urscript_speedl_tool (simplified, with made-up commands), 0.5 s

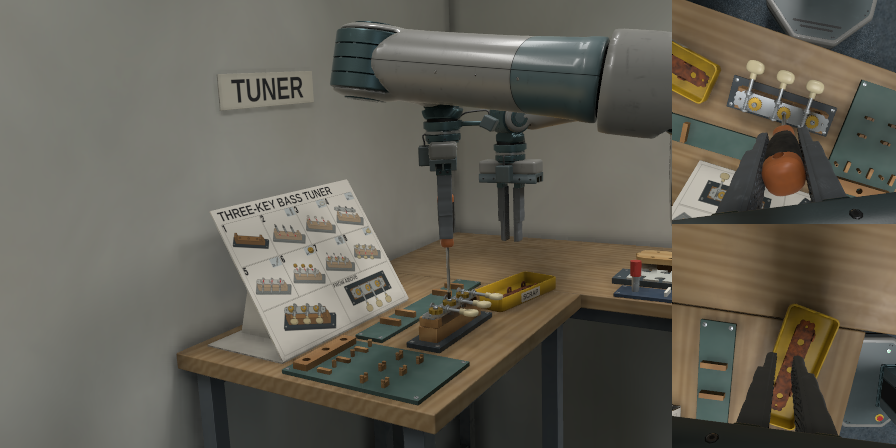R 366 348 1577, 0 100 0, 81 0 -58, 18. L 188 276 1329, 0 100 0, -17 0 -99, 33. Base. Camera 475, -1 19 98, 100 6 0

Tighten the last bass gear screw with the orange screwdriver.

right: speedl(in_tool([0.000, -0.001, 0.001, 0.00, 0.00, 0.00]), a=5)
right: rq_move(219)
left: speedl(in_tool([0.005, -0.008, -0.036, 0.00, 0.00, -0.69]), a=5)
left: rq_move(209)
set_base([0.000, 0.000, 0.000])
